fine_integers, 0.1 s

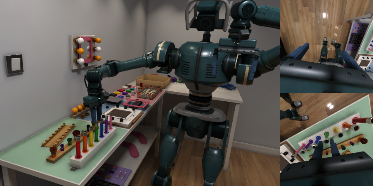R 448 -375 153, 1 7 -100, 100 -7 0, 24. L 379 173 438, 0 0 -100, 0 -100 0, 110. Base. Camera 1166 226 556, -85 -45 -27, -48 88 5
44810,-37452,15278,-22623,-21152,-786,2410,37925,17283,43799,31415,21,6,11000,0,0,0

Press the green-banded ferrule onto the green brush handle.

44825,-37472,15294,-22650,-21162,-700,2410,37925,17285,43797,31414,21,5,11000,-11,-2,-2
